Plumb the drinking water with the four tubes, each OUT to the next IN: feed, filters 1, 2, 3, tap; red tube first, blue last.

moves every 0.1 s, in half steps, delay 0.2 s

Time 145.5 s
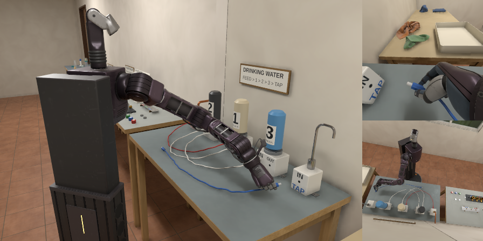C518 R587639472553575539528528408003t513527604i514549605m506537553r491536547l482535543e518590530

R555514529508486490500
R550516527505492491500
R542518524505498493500
R535516521504500495500t504528487i505473486
R520510514t503521492i503480491
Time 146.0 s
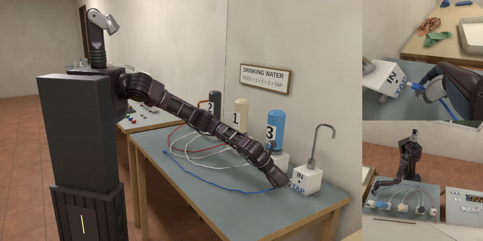C518 R601641479550569552544531416003t513527604i514549605m506537553r491536547l482535543e520590522

R508504507501500496500t503513496i502487495l500501500
Rt502513496
hold
hold
hold
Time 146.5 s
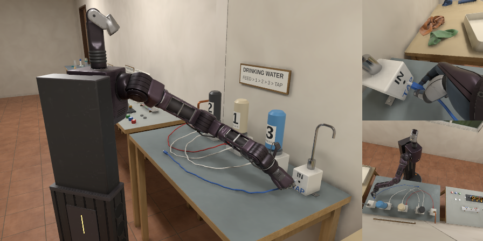C518 R605643482552567553545531416004t515526604i514549605m506537553r491536547l481536543e521590520

hold
R507500505
R516502510
R516506508
R509508503
R504508500
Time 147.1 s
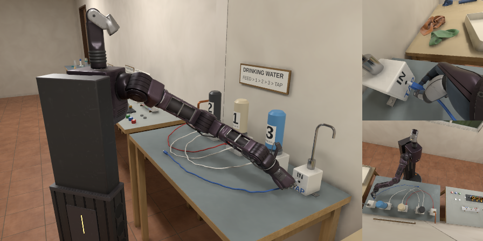C518 R607644483552567553545531416004t515526604i514549605m506537553r491536547l481536543e521590519

R504508501
R504508501
R504506501
hold
R501498503
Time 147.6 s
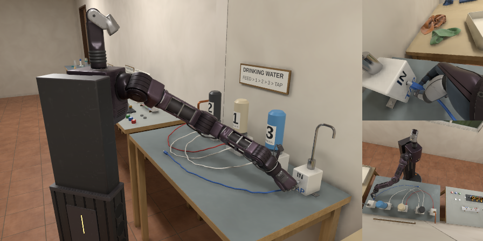C518 R609647483552567553545531416004t515526604i514549605m506537553r491536547l481536543e522590516

hold
Rt500514495
hold
hold
R500492500493496512500
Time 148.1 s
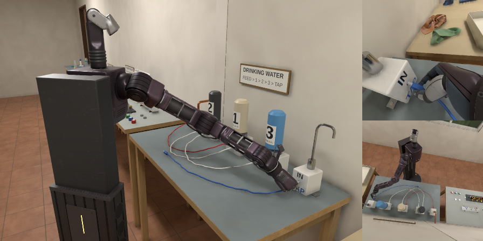C518 R609647483552567553545531416004t514526604i514549605m506537553r491536547l481536543e522590516

R502486501487490525500
R504480500484486532500
R506482502484486532500t502517494i502485494
R507486505488490521500t502520493i503482493
R507492509494496511500t503523491i504479491
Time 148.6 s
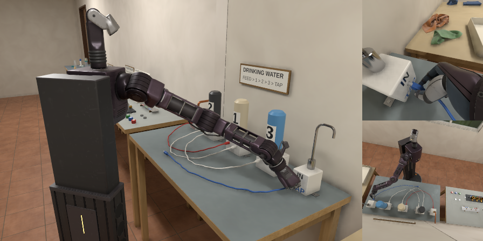C518 R610644483536579549545531417004t513526604i513549605m506537553r491536547l481536543e525585512

R509498512t503525490i503476489
R510498514t505526488i502472485
R506498513t507527487
hold
hold
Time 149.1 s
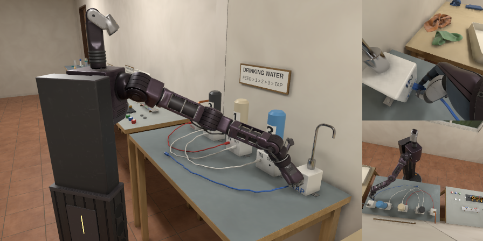C518 R612644483531583547545531416003t511528604i513550606m506537553r491536547l481536543e526583508

R499500504t506520492i504478490
R496500499501500496500t502507498i501492498
R487502495507504488500t500499500i500501500
R475504493513510477500t500497500i500503500
R467506492518514468500t500496500i500505500
R465504491516516468500t500495500i499505499m500500503r500499503l501498502
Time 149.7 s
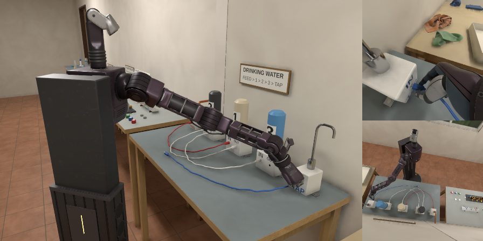C518 R611644483535580549546531417006t512526604i513552606m506537553r491536547l481536543e525585512

R475502493510510478500t501497500i500503499m500500505l501497503
Rm499500506r500498506l500499503
R496500499m499500503l500499502
Ri500499500m500500502r500500503
Rm500500502r500501503l500500501
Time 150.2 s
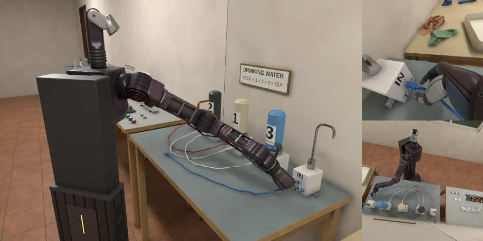C518 R606644481552568552544531416012t512522604i513557605m505537558r491534551l482533546e522589518

Rr500500502l501500501
Rm500500502l501500501
R497498503m500500502l501500501
Rr500500501l500500501
Rl500500501
Rm500500501l500500501
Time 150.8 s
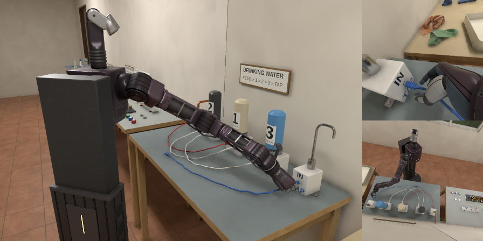C518 R606644482552568552544531416012t512522604i513556605m505537561r491534555l482533548e522589519

Rl500500501
R497498501l500500501
R499498502t501504500i500497500
Rl501500501
R501496503i500497500
Rt500503500i500496500
hold
R499498502t499503500i500496500
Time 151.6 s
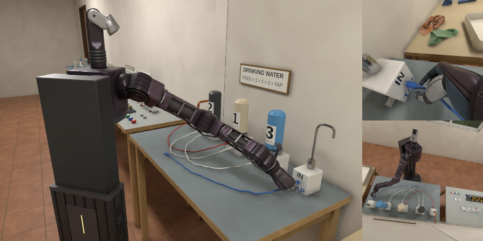C518 R607644482552568552544531416006t513526604i513553605m505537562r491534556l482533550e522589519

Ri500496500
Rt500503500i501496500
R500498504t500503500i500495500
R504496508t500503501i500495500
R506496513t500503501i501494500
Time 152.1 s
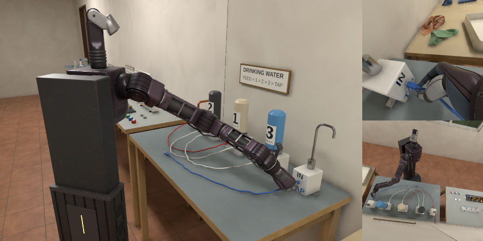C518 R607644482552568552544531416000t512530604i513548606m505537562r491534556l482533550e522589518

R509496516t500504500i501493498
R513498522t500506500i501492498
R514498524t501507500i501493498
R516500525503500499500t502506498i501492498
R517504523t503514494i503483493m500500498r500500498l500500499
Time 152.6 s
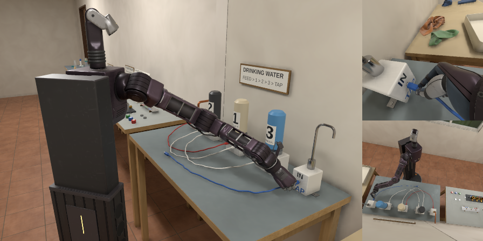C518 R608643482552568552544531415000t511532605i514545606m505537562r491534556l482533550e522588519

R517506523t504523490i505474488m500500497l500500498
Rt505525489i506472486r500500497
R512506526m500500497l501500498
Rr500500498l501500498
Rm500500497r500500498
